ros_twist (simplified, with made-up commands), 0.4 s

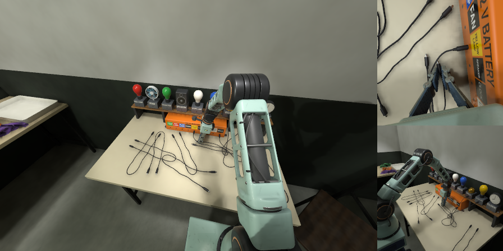R 570 178 842, -2 17 -99, 100 8 0, 11. Base. Camera 0 150 1512, 72 14 -68, 19 -98 0

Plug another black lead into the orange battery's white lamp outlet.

twist: {linear: {x: 0.002, y: -0.018, z: 0.008}, angular: {x: -0.01, y: -0.01, z: -0.09}}
gripper: {position: 0.000}
cmd_vel: {linear: {x: 0.000, y: 0.000}, angular: {z: 0.000}}
